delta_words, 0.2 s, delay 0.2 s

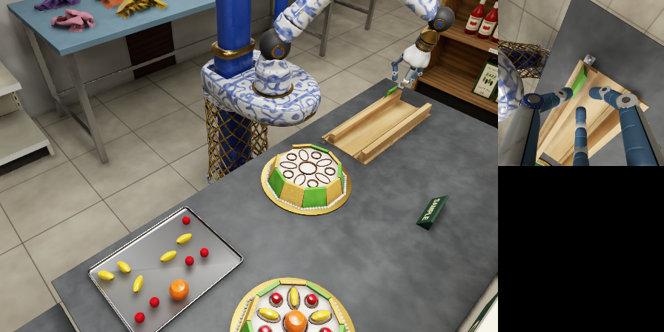R 553 724 1211, -17 97 18, 65 25 -72, 30, tips 0 -23 147, 20 11 147, -20 11 147. Base. Camera 1675, 1 69 73, 100 -1 0

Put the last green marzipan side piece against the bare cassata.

R left 1 down 3 tipaway 0 close 1i500500500m500500500 B500500500
